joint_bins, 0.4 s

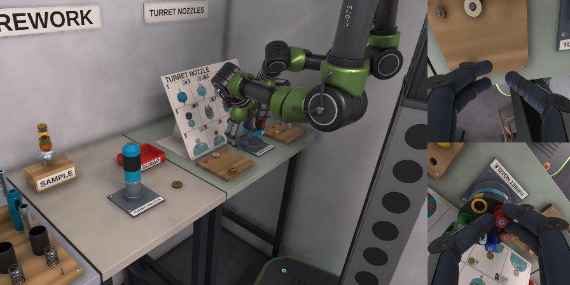R joints -34 -18 115 -40 -94 -96, 342 -132 140, 0 0 -100, -59 80 0, 7, tips 0 -12 145, 12 12 147, -12 13 147. L joints -22 -8 98 40 -94 85, 349 35 92, 0 0 -100, -48 -88 0, 15, tips 0 16 145, 12 -16 146, -12 -16 147. Torso joints 787. Base. Camera -11 961 602, 39 -80 -46, -88 -47 6

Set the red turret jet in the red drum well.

128 128 126 128 129 129 26 128 122 130 128 134 129 128 134 129 128 128 128 128 128 128 31 128 128 128 128 128 128 128 128 128 128 128 128 128
